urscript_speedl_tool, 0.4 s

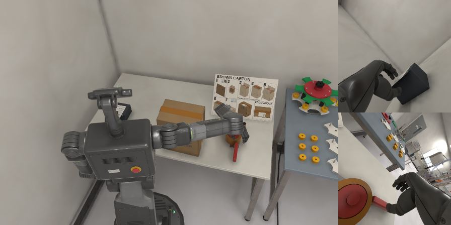R 335 1373 1039, 3 95 -31, 92 -14 -36, 50, tips 15 14 125, 21 79 126, 4 79 125, -13 80 121, -28 82 109. L -490 1412 1323, -1 55 84, -17 82 -54, 30, tips 15 -24 124, 23 -70 125, 6 -69 126, -10 -40 66, -21 -39 60. Base. Camera 2228, -5 73 68, 100 7 0

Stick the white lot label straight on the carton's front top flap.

speedl(in_tool([0.000, 0.000, 0.000, 0.00, 0.00, 0.00]), a=5) # right
rq_move(121) # right
set_thumb([0.000, 0.000, 0.000]) # right
set_index([0.000, 0.000, 0.000]) # right
set_middle([0.000, 0.000, 0.000]) # right
set_ring([0.000, 0.000, 0.000]) # right
set_little([0.000, 0.000, 0.000]) # right
speedl(in_tool([0.000, 0.000, 0.000, 0.00, 0.00, 0.00]), a=5) # left
rq_move(212) # left
set_thumb([0.000, -0.011, 0.000]) # left
set_index([0.000, 0.012, 0.000]) # left
set_middle([0.000, 0.016, 0.000]) # left
set_ring([0.000, 0.000, 0.000]) # left
set_little([0.000, 0.000, 0.000]) # left
set_base([0.000, 0.000, 0.000])
